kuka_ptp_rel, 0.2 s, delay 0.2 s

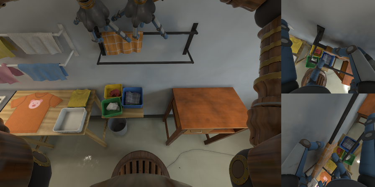R joints 27 108 -77 104 81 -91 -83, 728 4 577, 50 1 -87, -82 33 -47, 44, tips 0 -32 179, 144 0 160, 0 32 179, -146 0 158. L joints 53 107 -73 116 -95 86 47, 710 199 568, 50 1 -86, 82 -33 47, 44, tips 0 32 178, 146 0 157, 0 -32 179, -146 0 158. Torso joints 406. Base. Head 0 54. Camera 110 1 860, 58 0 -82, 0 -100 0

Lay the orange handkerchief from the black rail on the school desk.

R: PTP_REL {A1 -0.08, A2 -0.32, A3 -0.30, A4 -0.13, A5 -0.38, A6 0.21, A7 -0.10}
R: GRIP(43.6)
L: PTP_REL {A1 -0.11, A2 -0.25, A3 -0.47, A4 -0.12, A5 -0.43, A6 -0.29, A7 -0.06}
